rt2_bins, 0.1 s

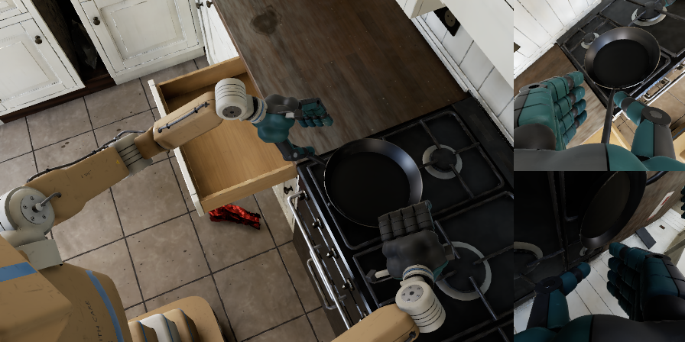R 827 -6 1111, 51 67 -54, -25 72 65, 33, tips 0 -31 180, 43 28 183, 14 28 183, -14 28 183, -43 28 183. L 703 309 1112, 68 -26 -69, -57 -77 -28, 55, tips 0 42 180, 43 -39 183, 14 -39 183, -14 -39 183, -43 -39 183. Camera 383 -204 2164, 13 41 -90, 92 -38 -4

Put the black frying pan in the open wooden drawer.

0 129 128 121 128 128 128 201 128 128 128 128 128 128 128 128 128 128 128 128 128 128 128 128 128 121 128 128 128 165 128 128 128 128 128 128 128 128 128 128 128 128 128 128 128
